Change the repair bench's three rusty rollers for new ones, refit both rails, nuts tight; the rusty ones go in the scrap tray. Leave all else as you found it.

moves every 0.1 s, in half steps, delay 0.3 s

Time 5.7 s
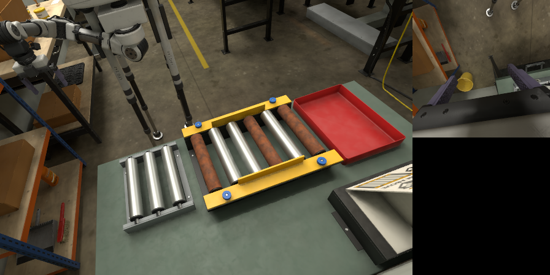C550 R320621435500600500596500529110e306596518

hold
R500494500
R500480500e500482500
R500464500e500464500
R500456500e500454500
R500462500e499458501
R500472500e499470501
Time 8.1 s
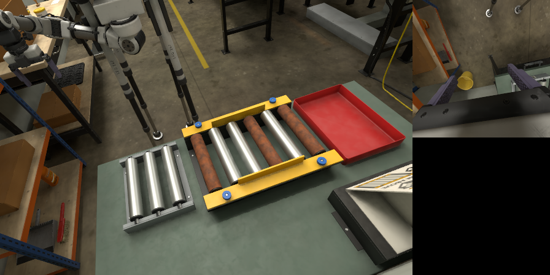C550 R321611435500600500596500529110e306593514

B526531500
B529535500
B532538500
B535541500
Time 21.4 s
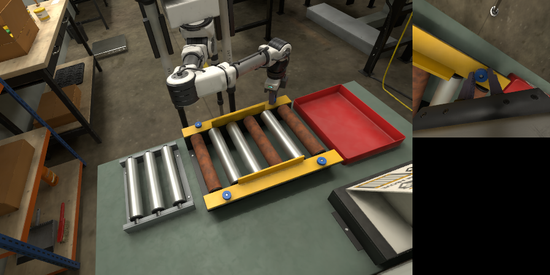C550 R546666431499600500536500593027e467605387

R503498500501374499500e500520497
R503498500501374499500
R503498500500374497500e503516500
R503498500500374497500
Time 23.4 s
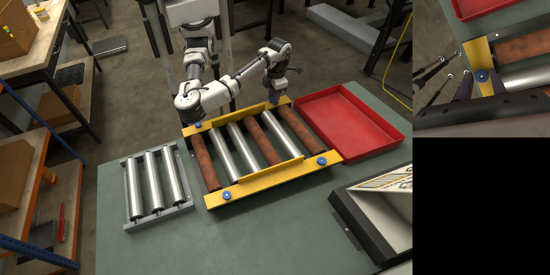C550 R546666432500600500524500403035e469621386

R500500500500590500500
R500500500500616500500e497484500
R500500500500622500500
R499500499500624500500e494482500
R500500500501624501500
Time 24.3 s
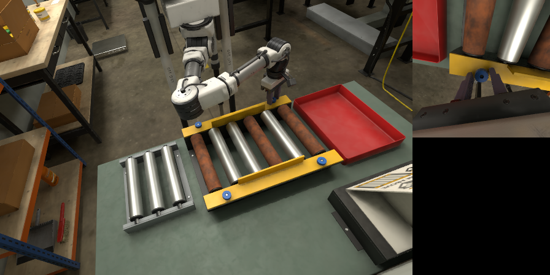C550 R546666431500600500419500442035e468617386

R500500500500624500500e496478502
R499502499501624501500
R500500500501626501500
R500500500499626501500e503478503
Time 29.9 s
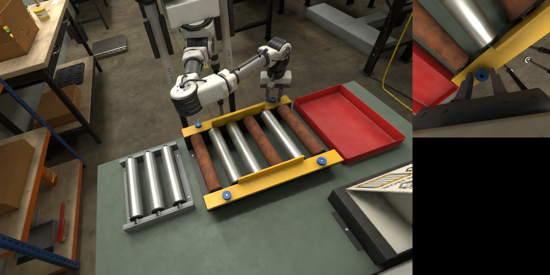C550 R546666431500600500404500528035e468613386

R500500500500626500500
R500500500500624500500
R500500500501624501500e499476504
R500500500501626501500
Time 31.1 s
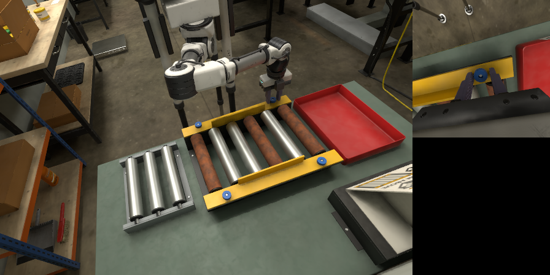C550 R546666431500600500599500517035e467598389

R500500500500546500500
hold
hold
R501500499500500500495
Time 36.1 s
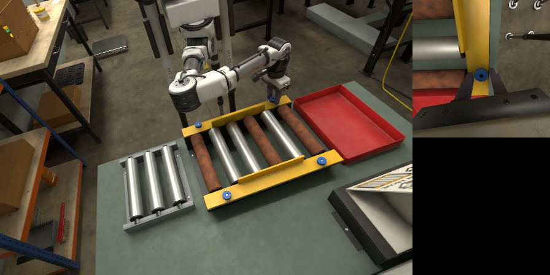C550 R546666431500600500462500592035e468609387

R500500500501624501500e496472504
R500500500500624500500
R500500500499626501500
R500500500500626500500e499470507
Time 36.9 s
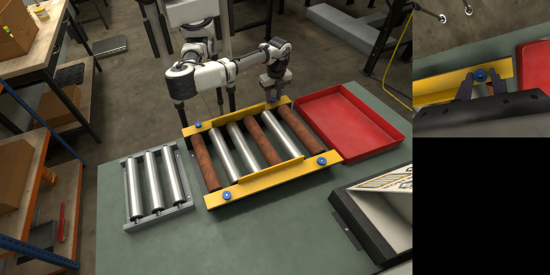C550 R546666431500600500599500517035e467598389

R500498500500502500500
R500500500500432500500e501516496
R501500499501390499500
R501500499501378499500e498530493
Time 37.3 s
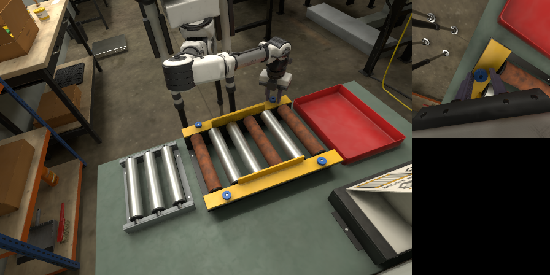C550 R546666431500600500585500447033e467593390

R501498499500374500494
R503498500499374499500
R503498500500374497500e504528496
R503498500500372497500
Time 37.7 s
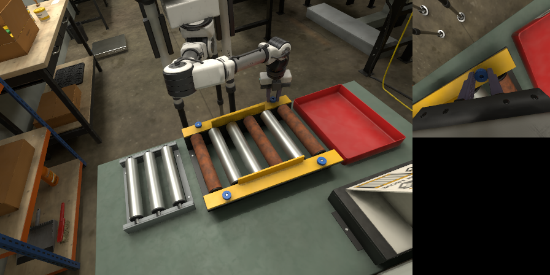C550 R546665431500600501600500507027e466598389

R503498500500372497500
R503498500501374499500e500528494
R503498500501374499500
R504498501501374499500e501522496
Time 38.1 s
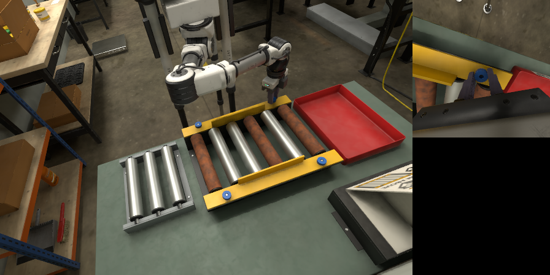C550 R546665431499600500556500583027e467603387

R504496501501372499500
R504496501503372497500e501522499
R504496501503374497500
R504496501501374499500e504520498
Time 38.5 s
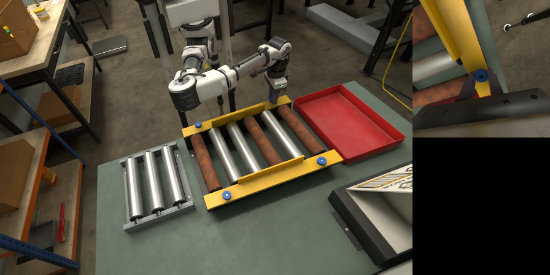C550 R546665431499600500471500596027e468609387

R504496501501374499500
R503496503501372499500e500518497
R503496503501372499500
R503496503500374497500
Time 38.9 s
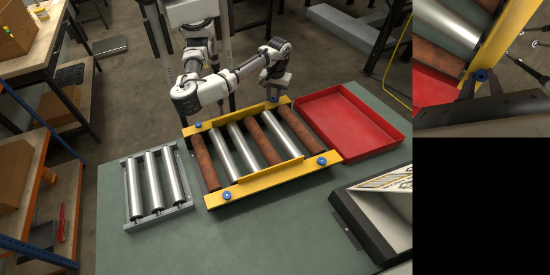C550 R546665431499600500407499536027e468613386

R503494503501374499500e503518497
R501494501501374499500
R501498501501374499500e500512500
R501500501501378499500
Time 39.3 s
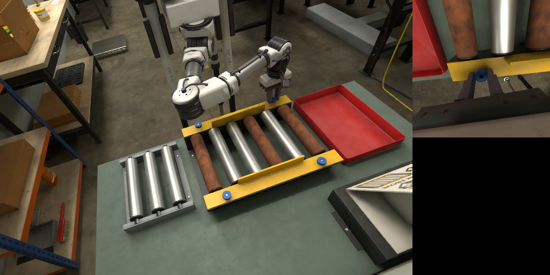C550 R546665431499600499414499450027e469618386

R501500501501394499500
R500500500501418499500
R500500500499454499500e500504500
hold
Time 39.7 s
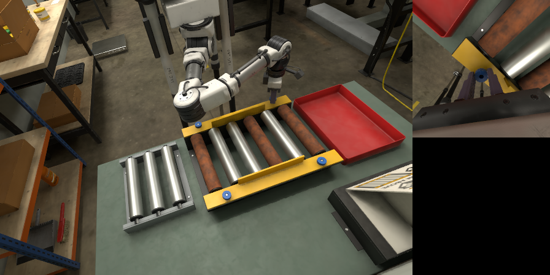C550 R546665431500600500485500401027e469621386

R500500500500498500500
hold
hold
R500480500
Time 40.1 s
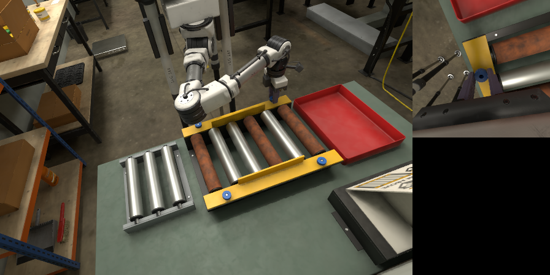C550 R546665431500600499523499403027e469622386

R497460497500502500500e499468499
R482446478500516500500e466434504
R461444454500532500500e430434510
R440460429500548500500e396466517
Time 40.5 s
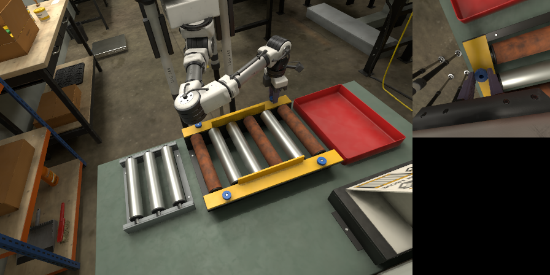C550 R546663431500600500523500403027e469622386

R424484411500556500500e380496527
R418498403501560501500e381506535
R417500402499562501500e389508541
R417500402499562501500e392474552
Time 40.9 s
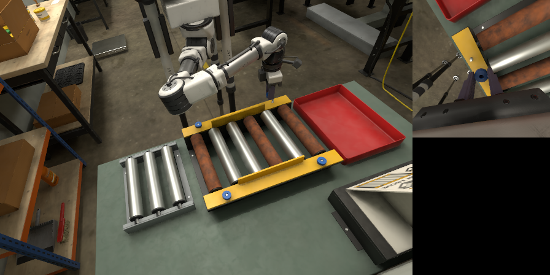C550 R539653423501600500503500400027e457611388

R417500402499562501500e402462556
R416498403500562500500e418476554
R418498403500560500500e435498545
R417502402499560501500e449502539
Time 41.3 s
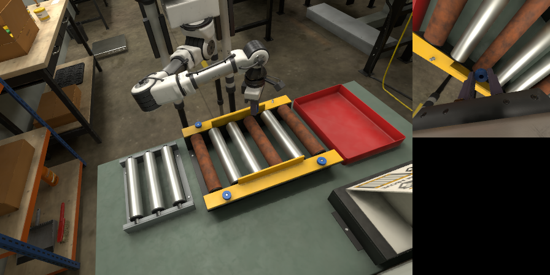C550 R519653400500600500455500411027e427609400

R417502402499562501500e457496536
R416500403499562501500e465498531
R417500402499560501500e475496523
R417500402499560501500e485494516
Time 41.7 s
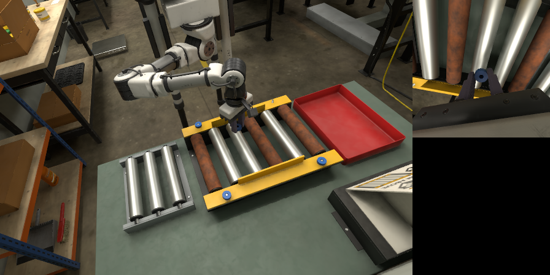C550 R503653383500600500424500435027e418609407

R417500402499562501500e490496510
R417500402500562500500e496498504
R417500402500560500500e504498496
R418500400499560501500e510494493
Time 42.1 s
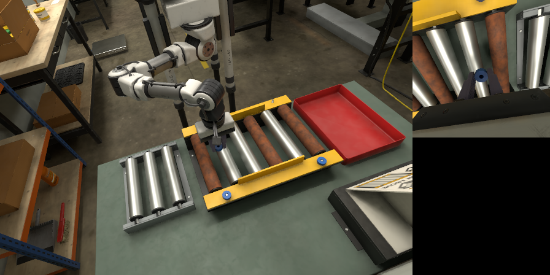C550 R486653362500600500404500474027e412608412

R420500402497560503500e519494483
R418500400499562501500e526496478
R418500400499562501500e536500468
R418504400499560501500e546498464
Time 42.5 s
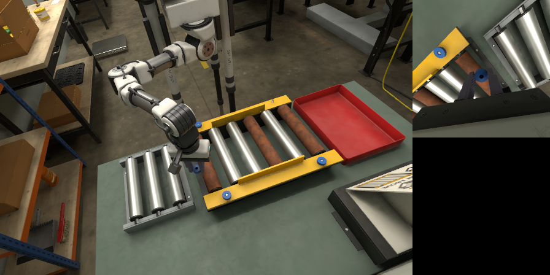C550 R465653340500600501403500523027e413607411

R421508403499560501500
R427532408497560503500
R437562421497562503500
R460594446499560501500
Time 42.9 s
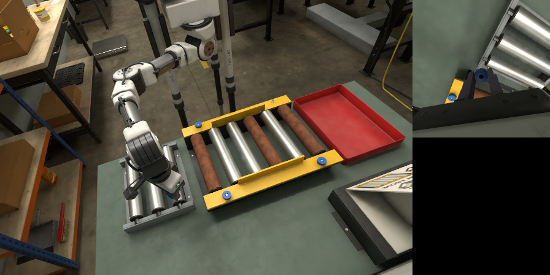C550 R450653322500600501419500558027e419607406

R482612472499556501500
R497610489499538501500
R504598496499520501500
R506578500
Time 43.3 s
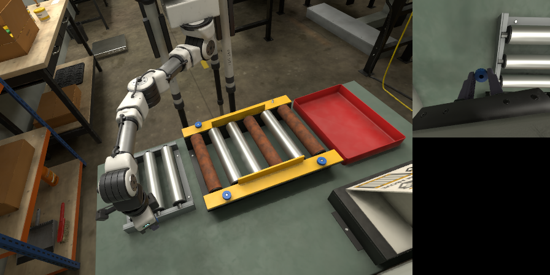C550 R436664307501600501452500588027e432613397

R503560500500502500500
R501540499
R503528500
R501514501
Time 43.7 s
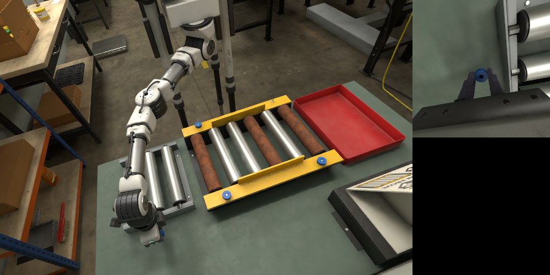C550 R436685306500600500469500595027e434624396

hold
hold
R500504500500500500515
R500504500500500500511
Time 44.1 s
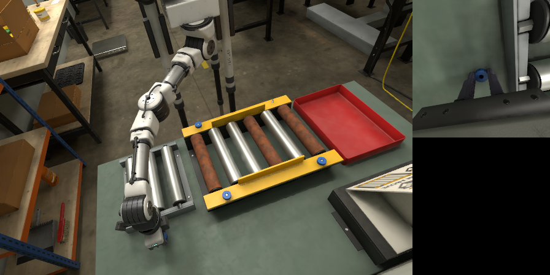C550 R436690306500600500470500595027e435627396

hold
hold
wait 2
R500480500
R500448500e492468503
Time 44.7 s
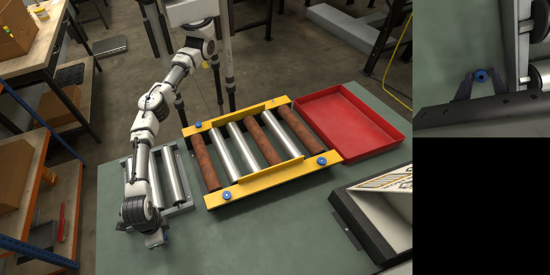C550 R436691306500600500470500595038e435627396

R500412500500510500500e493448499
R500386500500526500500
R514378505500546500500
R537382513500564500500
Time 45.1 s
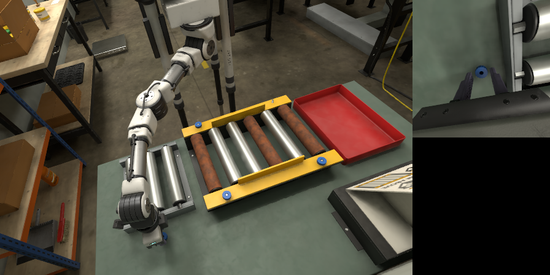C550 R436684305500600500470500595038e434625396

R566408524501576499500
R594442534501580499500e486472509
R613474541503580500500e490484507
R623492545500580500500e494492503
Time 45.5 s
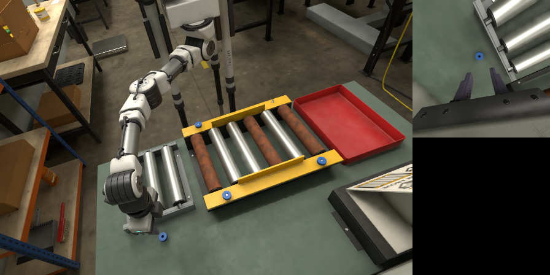C550 R441660307500600500506501600038e432613397

R626502545501580499500e506500497
R626502545501580499500e515500493
R624502544501580499500e525498488
R626502545501580499500e532498484
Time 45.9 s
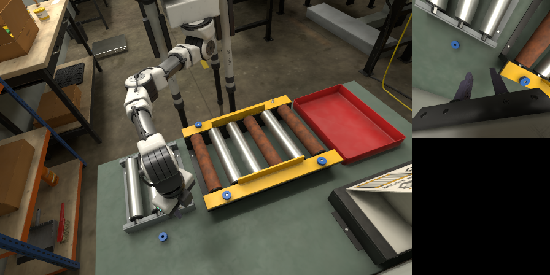C550 R467654317499600500565501576038e430608398

R623502545501580499500e536500482
R623500545501580499500e543498481
R623502545500580500500e553494479
R624502544500580500500e558496480
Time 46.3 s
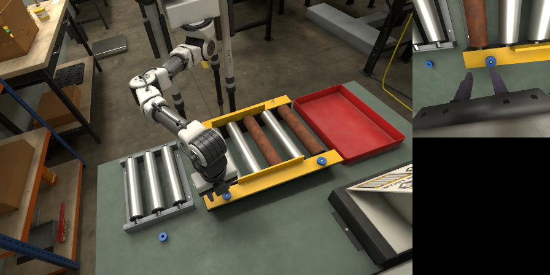C550 R490654324500600500594500535038e435608396

R624500544501580499500e563496480
R621500544501580499500e572496480
R621500544500580500500e577494483
R621500544500580500500e583492485
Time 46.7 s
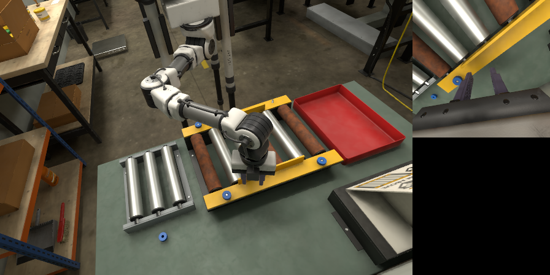C550 R516654333500600500598500478038e445607392

R621500544499580499500e585490489
R620500542499580499500e589492494
R614500540500576500500e589494499
R603502537500568500500e586496502
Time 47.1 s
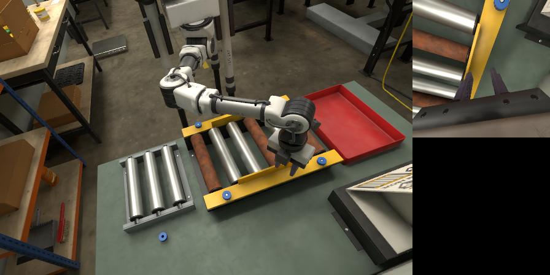C550 R541654342500600500570500429038e461606388

R584508530500558500500e569500505
R564514522499546499500
R541512515499530499500
R519506507
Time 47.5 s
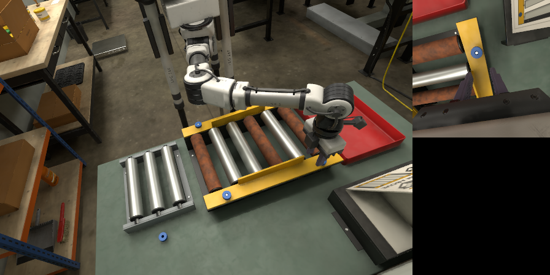C550 R564655350500600500526500403038e480604387

R504502501500504500500
hold
hold
R499524501
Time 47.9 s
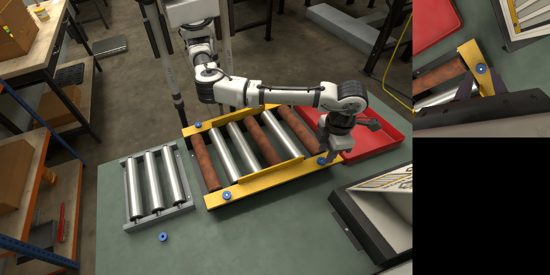C550 R571657353500600500508500400038e488605388

R496546502
R496550502501502499500
R499534501
R500518500
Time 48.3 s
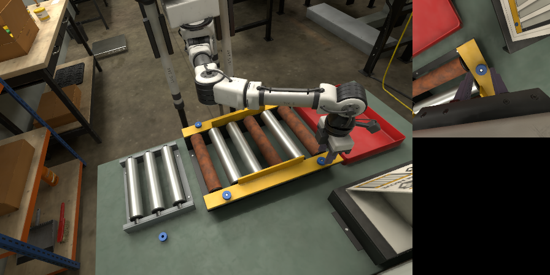C550 R571660353500600500507500400038e488606388

R500508500
hold
hold
R500500500500500500480
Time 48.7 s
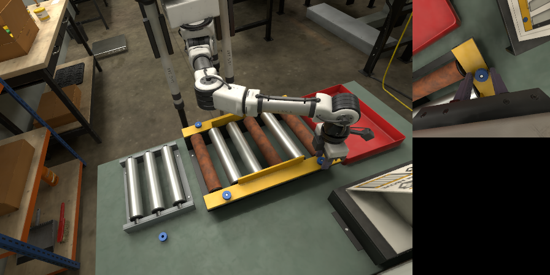C550 R571666353501600500506500400038e487610387

hold
hold
hold
hold
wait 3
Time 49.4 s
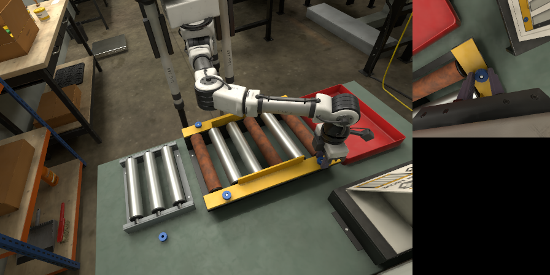C550 R571666353501600500506500400027e487611387

R500500500500456500500e503496500
R500500500500410500500
R500500500500384500500e500504500
R500500500500380500500
R500500500500376500500e503502500
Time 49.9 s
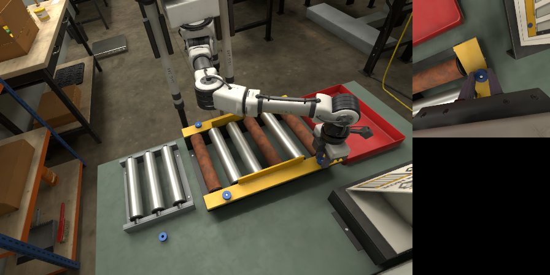C550 R571666353500600500536500407026e487611387

R500500500500374500500
R500500500500374500500e500504500
R500500500500376500500
R500500500500376500500e503500500
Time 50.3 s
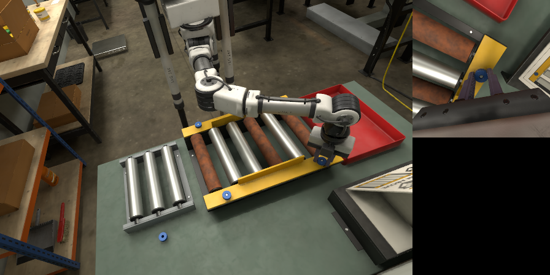C550 R571666353500600500591500458026e487611387

R501500499500374500500
R501500499500374500500e499498501
R503500500501374499500
R503500500501374499500
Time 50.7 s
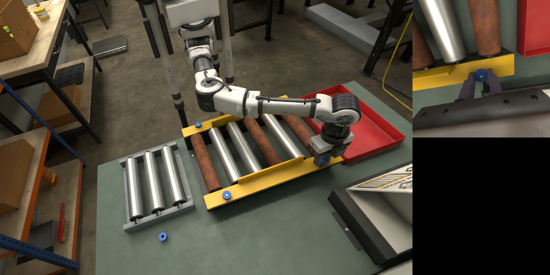C550 R570666353499600500584500554026e487612387

R503500500501376499500e500504500
R503500500501376499500
R503500500501374499500e500502500
R503500500501374499500
